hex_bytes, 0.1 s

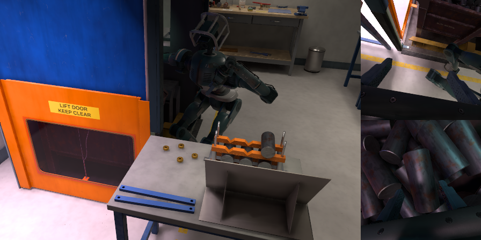R -522 1152 2270, -45 89 -3, 46 26 85, 70. L 194 715 1647, -51 85 12, 24 0 97, 110. Base. Camera 1621, 1 49 87, 100 -3 0

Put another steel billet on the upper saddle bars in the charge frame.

8067FE85D8008008005D4800800800800800800000800800800
